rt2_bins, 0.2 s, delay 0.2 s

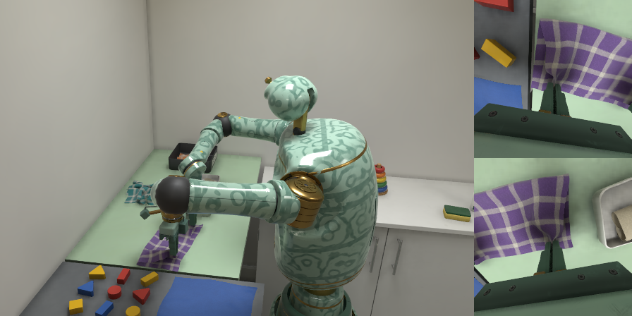R 454 -60 42, 0 0 -100, -7 -100 0, 2. L 471 121 43, 0 0 -100, -6 -100 0, 2. Base. Camera 128 1188 857, 13 -91 -40, -99 -15 3

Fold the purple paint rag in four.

0 120 129 125 128 128 128 255 120 130 125 126 127 128 255 128 128 128
